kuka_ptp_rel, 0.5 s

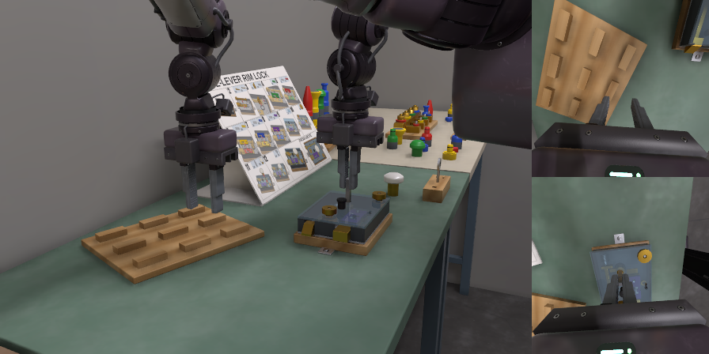R joints 107 6 -111 108 -67 10 80, 371 30 939, 0 0 -100, -94 -35 0, 7. L joints 113 59 -123 109 -74 7 70, 446 297 943, 0 -1 -100, -93 -37 1, 39. Torso joints 747. Base. Camera -214 708 1208, 74 -61 -28, -64 -77 -2

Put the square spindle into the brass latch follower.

R: PTP_REL {A1 -1.42, A2 -0.43, A3 -1.08, A4 -0.73, A5 0.78, A6 -1.42, A7 -0.41}
R: GRIP(0.3)
